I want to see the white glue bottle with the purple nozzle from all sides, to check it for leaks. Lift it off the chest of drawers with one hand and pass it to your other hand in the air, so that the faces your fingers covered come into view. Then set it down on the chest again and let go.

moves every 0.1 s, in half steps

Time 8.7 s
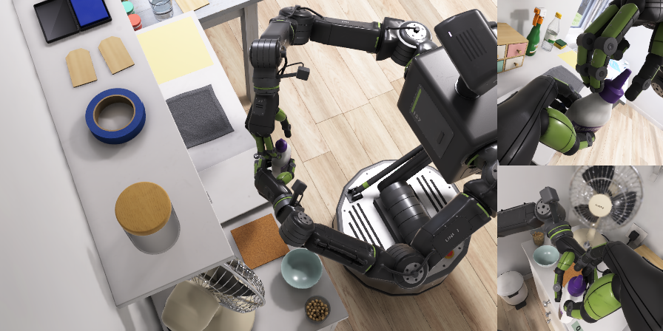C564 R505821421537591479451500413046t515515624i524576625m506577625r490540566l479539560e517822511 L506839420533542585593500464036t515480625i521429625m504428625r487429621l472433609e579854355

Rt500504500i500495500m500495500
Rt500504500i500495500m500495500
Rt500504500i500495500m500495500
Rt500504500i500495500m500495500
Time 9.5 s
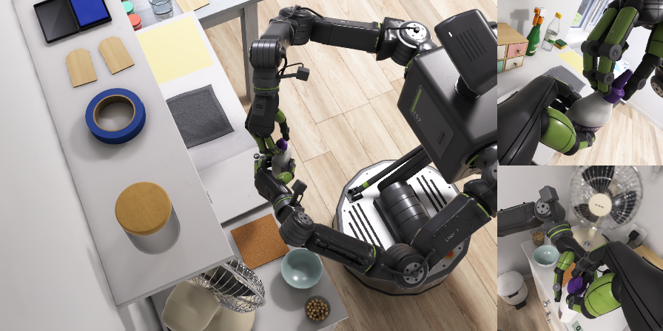C564 R505821421537591479451500413025t515524625i524564626m506565626r490540566l479539560e517822511 L506839420533542585593500464036t515480625i521429625m504429625r487429621l472433609e579854355

Rt500503499i499498499m500498499
Rt500510497i499496498m500496497r500500498l500500498
Rt501517495i499493497m500493496r500500497
Rt501517496i499492498r500500497l501500497
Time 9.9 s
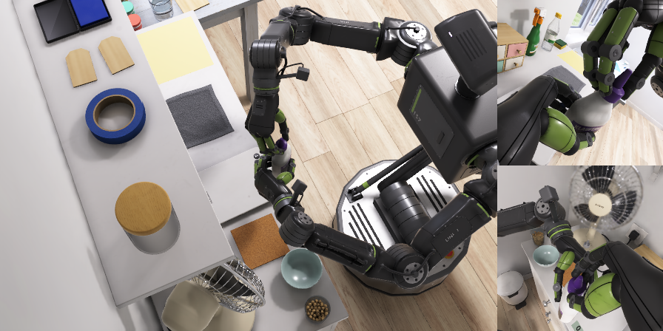C564 R505821421537591479451500413022t515526624i524563625m506564625r490540563l479539557e517822511 L506839420533542585593500464036t515480625i521429625m504429625r487429621l472433609e579854355

Rm500492497r500500497
Rr500500497l501500497
Ri498492497r500500497
Rr500500497l500500498
Rr500501497l500500498 Lt502482496i499511497m500505498r501502500
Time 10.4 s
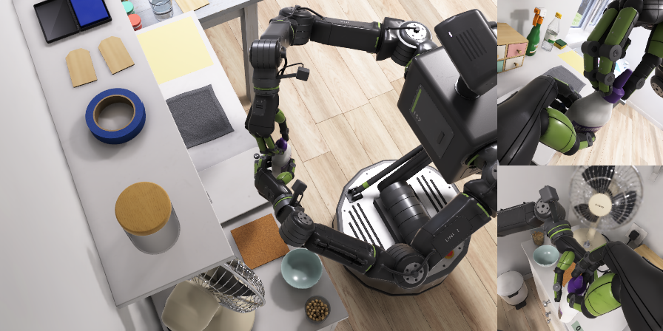C564 R505821421537591479451500413022t515526624i523563625m506564625r490540560l479539554e517822511 L506839420533542585593500464036t515480625i521429626m504429625r487429621l472433609e579854355

Lt501486497i499509498m500504499r501501500
Ri499492498r500501498l500501498 L503498499t500494499i500503499m500502499r500501500
Lt500501500i501499500m500499500r499499500l500499500
L502498494t500503500i501497500m500497500r499497500l500497500
Rr500501499l500501499 L500498489t500504500i500495500m500495500r500495500l500494500
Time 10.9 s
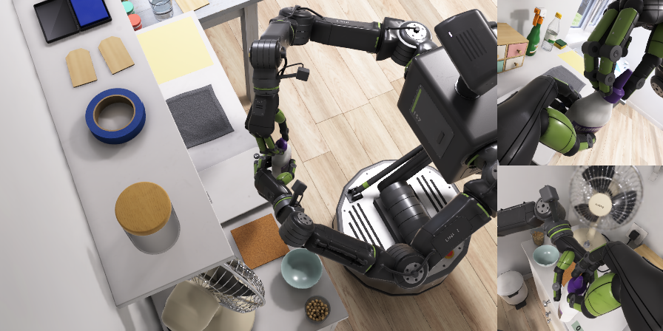C564 R505821421537591479451500413022t515526624i524563625m506564625r490541557l478540552e517822511 L505839420533542585593500464040t515483625i521427626m504427625r487428622l472432609e579854355

L496498482t500514500i500484500m500486500r500486500l499479500
L493498472t500523500i500475500m500477501r500477500l500472496
Rt502516495r499501499 L492498457499498502500t500521499i500480500m500477500l500477494
R501496503 L492496444499494502500t500512499i500488499r500486499l501488495
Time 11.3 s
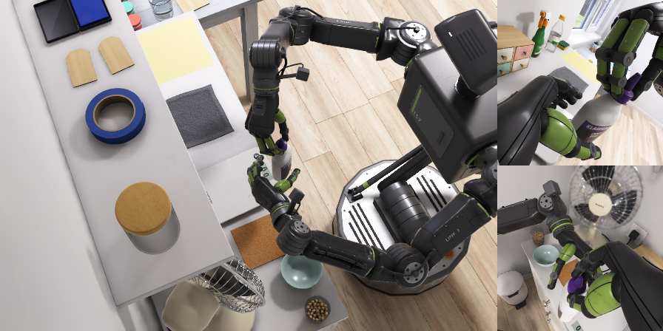C564 R505821421537591479451500413022t515526624i524563625m506564625r490542556l478541551e517822511 L503839414532542585594500465085t515504625i521403626m504404626r487406622l472404606e579852355

R490496516500506500500 L510496436497486501500r501493500e530494464
R478496533500516500500 L531494435496476501500l500498499
R465498551500526500500 L547492444496470501500
R453502566500532500500 L552490455496468501500
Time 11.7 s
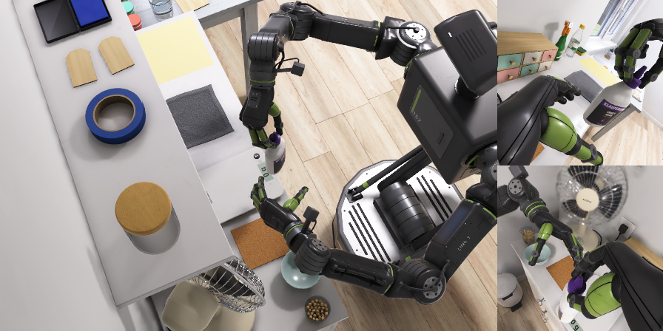C564 R500822427534591475442500419022t515526624i524563625m506564625r490542556l478541551e518823517 L508839400518544588598500480095t515508624i521399625m504398625r488399622l472399604e590853344

R446510574500536500500 L553492464496468501500
R446514576500538500500 L554492466496470501500
R446520574500536500500 L554494468496470501500
R447526573500536500500 L554492468496470501500
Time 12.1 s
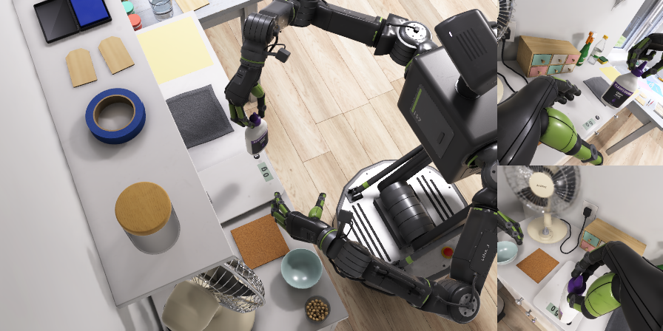C564 R488825442526591467422500437022t515526624i524563625m506564625r490542556l478541551e521826530 L518837393496548588600500504095t515508624i521399625m504398625r488399622l472399604e608854333

R444534574500538500500 L545494474496476499500
R447538573499536502500 L534494480496482499500
R456536559500528500500 L518496491498490499500
R470528543500520500500
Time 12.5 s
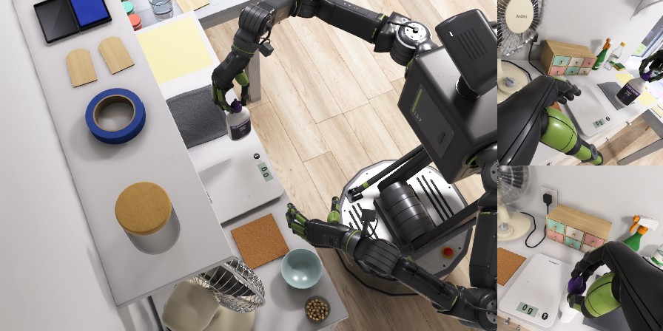C564 R476833457517591461409500459022t515526624i524563625m506564625r490542556l478541551e525830541 L525837388484550585598500519095t515508624i521399625m504398625r488399622l472399604e619852329

R484516522502512501500
hold
hold
hold
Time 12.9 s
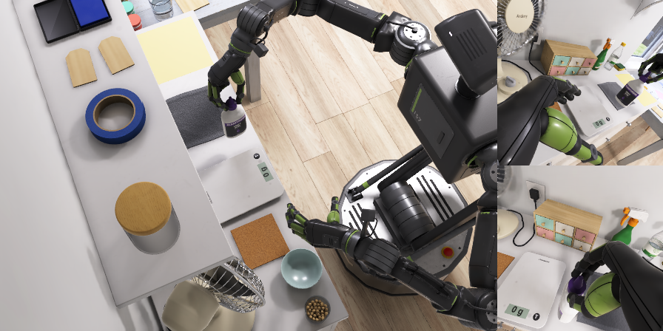C564 R474836459515591461407500464022t515526624i524563625m506564625r490542556l478541551e526831543 L524837388484550585598500518095t515508624i521399625m504398625r488399622l472399604e619852329

hold
hold
R502494501
Rt503516496r500501500l500501500 L503498499
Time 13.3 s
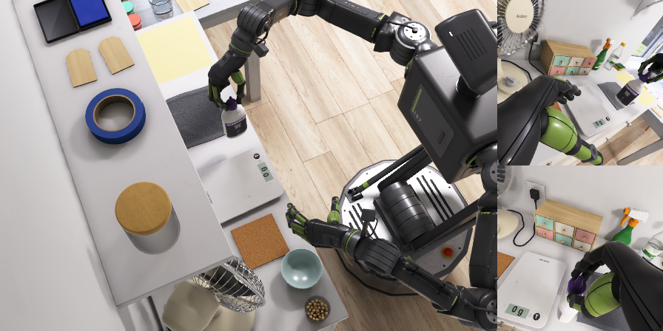C564 R474836459515591461407500464022t515526624i524563625m506564625r490542556l478541551e526831543 L524837388484550585598500518095t515508624i521399625m504398625r488399622l472399604e619852329

hold
hold
hold
R502514501e507502511
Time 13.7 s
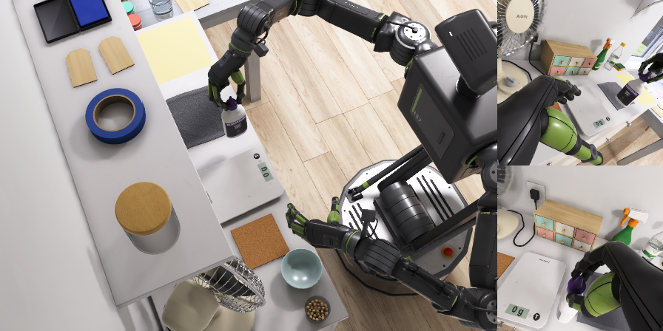C564 R474836459515591461407500464022t516526624i524563625m506564625r490543556l478542551e526831543 L524837388484550585598500518095t515508624i521399625m504398625r488399622l472399604e619852329

R502536501
R502558501
R502568501499500502500
R502558501
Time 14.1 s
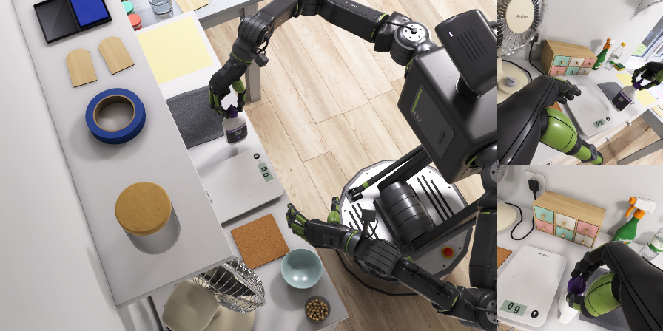C564 R474847459514591461407499464022t516526624i524563625m506564625r490543556l478542551e528835546 L524837388484550585598500518095t515508624i521399625m504398625r488399622l472399604e619852329

R504540501
R504524501
R503514499
R503508499
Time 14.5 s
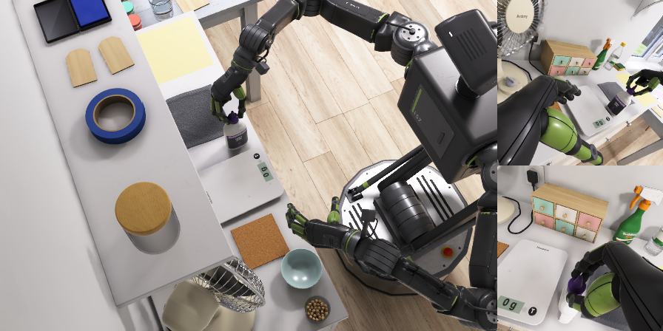C564 R474855460514591461407499464022t516526624i524563625m506564625r490543556l478542551e529838548 L524837388484550585598500518095t515508624i521399625m504398625r488399622l472399604e619852329

R503504499
Rt500516496m499493498
hold
hold
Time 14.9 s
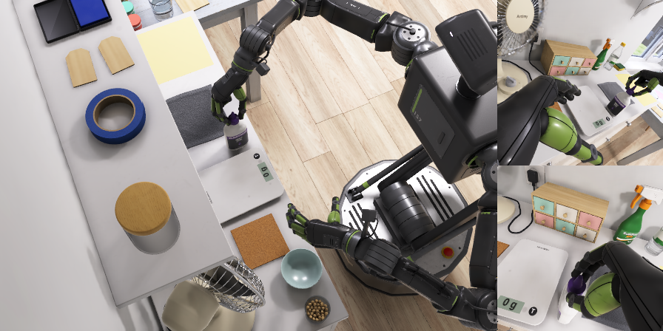C564 R474855459514591461407499464022t516526624i524563625m505563625r490543556l478542551e529838548 L525837388484550585598500518095t515508624i521399625m504398625r488399622l472399604e619852329

R499500502t500508498i499496499m500497499
R501498503t501500500i501500500m501500500
R501496503t500498500i500502500m501502500
R501492503t500496500i500504500m500504500
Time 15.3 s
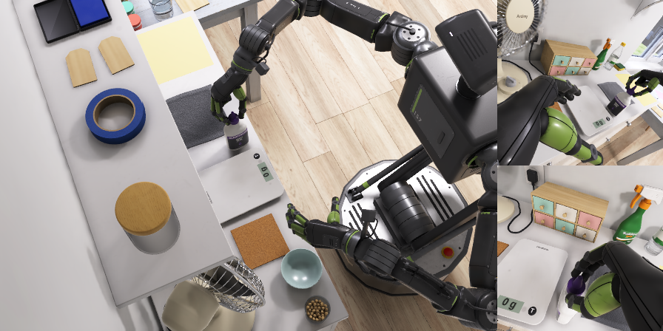C564 R474855460514591461407499464025t517524624i524564626m506564625r490543556l478542551e529838548 L524837388484550585598500518095t515508624i521399625m504398625r488399622l472399604e619852329

R499482508t499490500i500513500m500512500r500499502l500499501
R500470513t499479500i500523500m500523500r500500504l501498504
R500456523t499476500i500525500m500525500r500499504l501499503
R502444537t499486500r500497504l501499505
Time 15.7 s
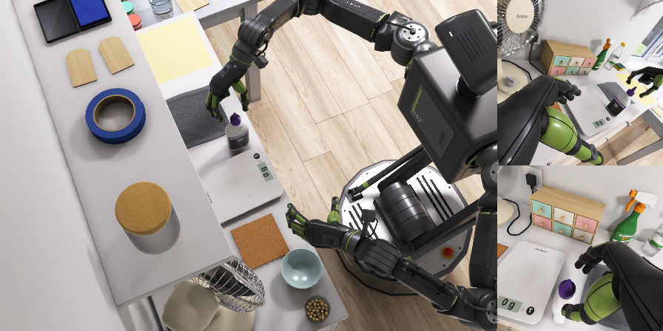C564 R473849462514591461407499464067t516504625i524587626m506587626r490543560l478541554e530836549 L524837388484550585598500518095t515508624i521399625m504398625r488399622l472399604e619852329

R506430555r500498504l500500503
R512424570502500501500r500499505
R516428580l500500502
R522438582
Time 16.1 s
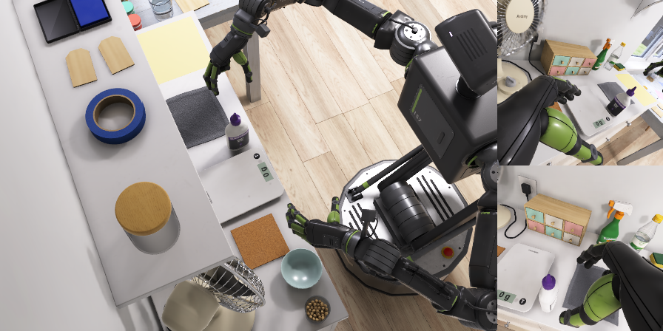C564 R475835476514591461407499464080t515499625i524594626m506594625r490540565l478540558e533832554 L524837388484550585598500518095t515508624i521399625m504398625r488399622l472399604e619852329

R522452571
R520468552l501499501
R512484525
hold
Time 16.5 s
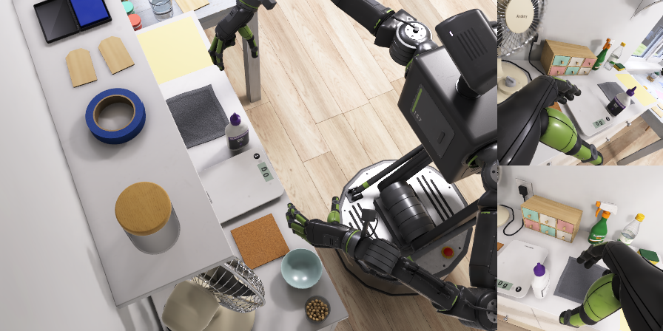C564 R478828488514591461407499464080t515499625i524594626m506594625r490540566l479539559e538830558 L524837388484550585598500518095t515508624i521399625m504398625r488399622l472399604e619852329

R503498499
hold
hold
hold
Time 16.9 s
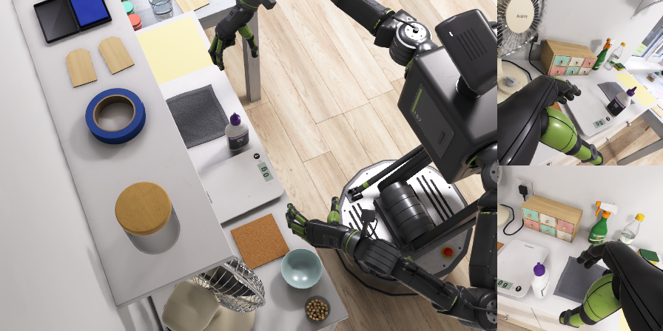C564 R478828488514591461407499464080t515499625i524594626m506594625r490540566l479539559e538830558 L524837388484550585598500518095t515508624i521399625m504398625r488399622l472399604e619852329

hold
hold
R503498499
hold
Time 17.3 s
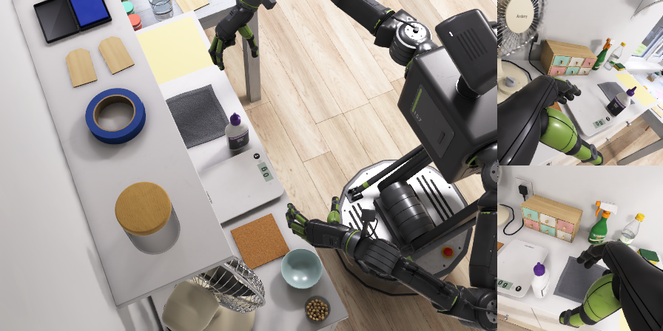C564 R478828488514591461407499464080t515499625i524594626m506594625r490540566l479539559e538830558 L524837388484550585598500518095t515508624i521399625m504398625r488399622l472399604e619852329

hold
hold
hold
hold
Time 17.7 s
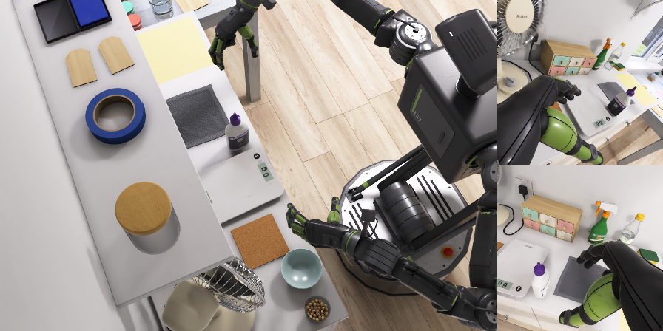C564 R478828488514591461407499464080t515499625i524594626m506594625r490540566l479539559e538830558 L524837388484550585598500518095t515508624i521399625m504398625r488399622l472399604e619852329

done
